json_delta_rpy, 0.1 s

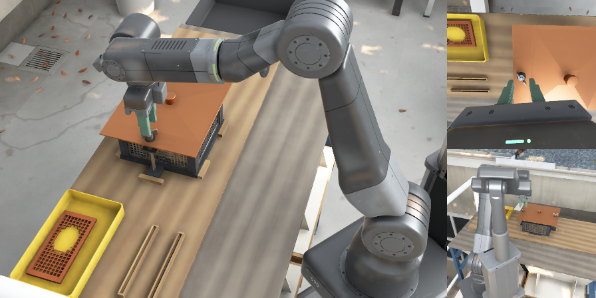R 340 -470 1030, 0 0 -100, -72 -69 0, 32. Camera 689 357 1894, -37 -57 -73, -83 55 -1

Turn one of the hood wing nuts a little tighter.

{"arm": {"position": {"x": -5.5, "y": 7.7, "z": 17.7}, "grip": 0.55}}
